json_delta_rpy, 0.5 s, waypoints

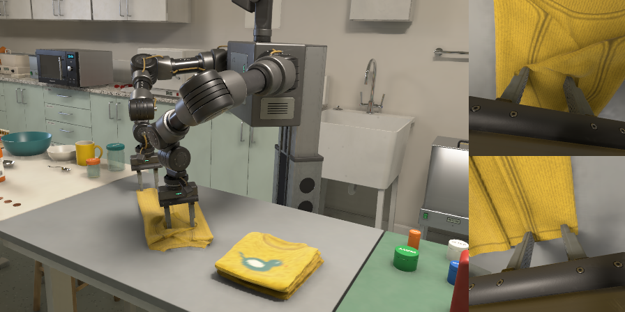R 449 -30 779, -8 0 -100, 100 0 -8, 44. L 381 323 781, -9 0 -100, 100 0 -9, 56. Base. Camera 542 1487 1318, -25 -93 -27, -97 25 3

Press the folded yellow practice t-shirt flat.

{"right": {"position": {"x": -7.3, "y": 0.1, "z": -0.7}, "rotation": {"roll": 0.0, "pitch": 0.3, "yaw": 0.2}, "grip": 0.48}, "left": {"position": {"x": -8.7, "y": 0.7, "z": -0.7}, "rotation": {"roll": -0.1, "pitch": -0.2, "yaw": 0.0}, "grip": 0.63}, "base": {"forward": 1.0, "left": 0.0, "turn_left": 0.0}}
